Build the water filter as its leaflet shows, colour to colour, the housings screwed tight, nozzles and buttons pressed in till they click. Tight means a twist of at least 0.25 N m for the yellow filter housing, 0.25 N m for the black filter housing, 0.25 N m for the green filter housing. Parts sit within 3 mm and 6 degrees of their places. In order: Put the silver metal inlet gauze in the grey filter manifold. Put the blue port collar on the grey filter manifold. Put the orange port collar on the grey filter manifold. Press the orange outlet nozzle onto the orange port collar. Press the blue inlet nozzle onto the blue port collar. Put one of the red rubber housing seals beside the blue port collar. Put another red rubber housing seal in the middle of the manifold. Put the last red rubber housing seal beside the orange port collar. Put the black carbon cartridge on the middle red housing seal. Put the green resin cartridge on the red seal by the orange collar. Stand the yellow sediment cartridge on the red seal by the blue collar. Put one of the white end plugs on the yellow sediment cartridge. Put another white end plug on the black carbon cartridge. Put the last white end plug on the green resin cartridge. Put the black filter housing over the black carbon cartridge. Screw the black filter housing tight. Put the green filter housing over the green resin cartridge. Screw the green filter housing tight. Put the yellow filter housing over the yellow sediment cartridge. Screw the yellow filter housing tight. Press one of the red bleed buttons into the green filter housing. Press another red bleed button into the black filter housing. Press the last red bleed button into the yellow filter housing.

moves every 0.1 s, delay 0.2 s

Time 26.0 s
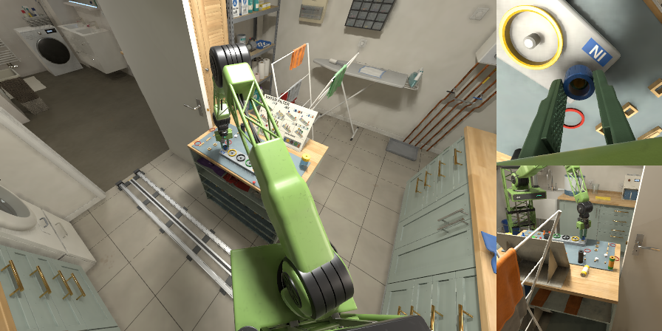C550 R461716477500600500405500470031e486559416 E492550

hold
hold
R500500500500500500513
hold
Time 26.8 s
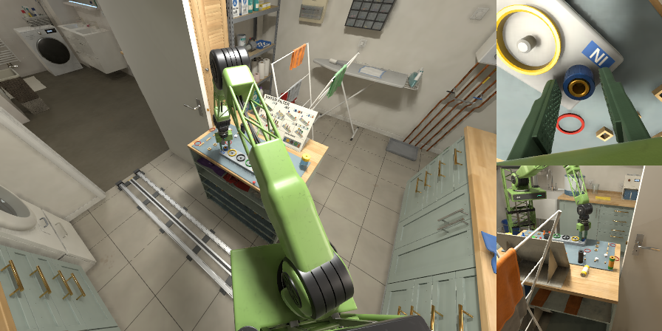C550 R461718477500600500405500470044e486559416 E492550

R516482510
R531491519
R544500527
R551504531
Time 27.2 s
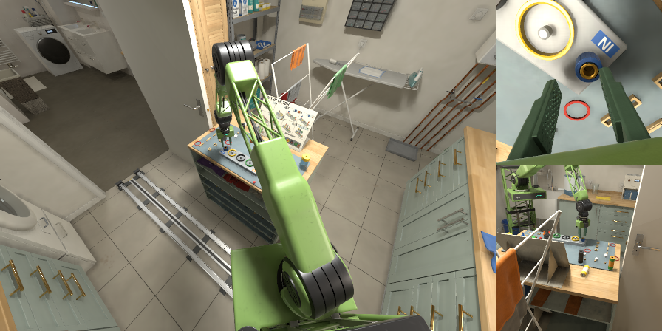C550 R468711481500600500405500470044e492555416 E492550

R553507533
R554509533
R553508532
R550508531
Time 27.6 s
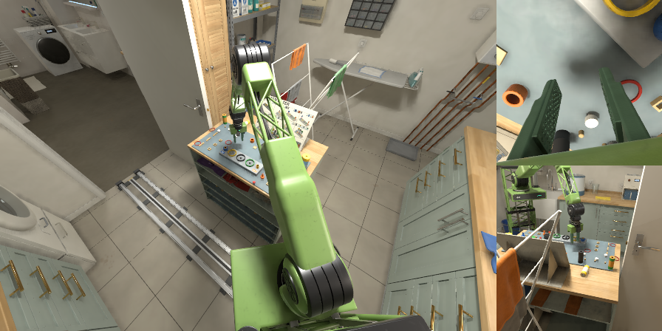C550 R490714494500600500405500470044e508561424 E492550

R541507525
R530505519
R516502510
R505501503
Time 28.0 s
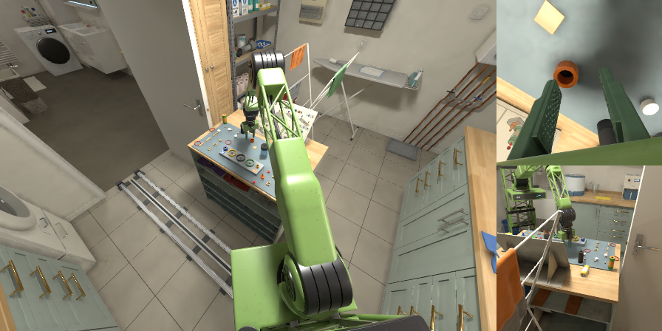C550 R508717505500600500405500470044e520567429 E492550

hold
hold
R501509500
R501518499
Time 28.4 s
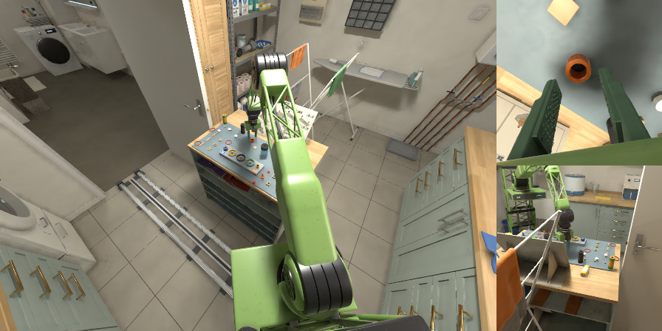C550 R510717506500600500405500470044e521567430 E492550

R500523499
R500519500
R500511500
hold
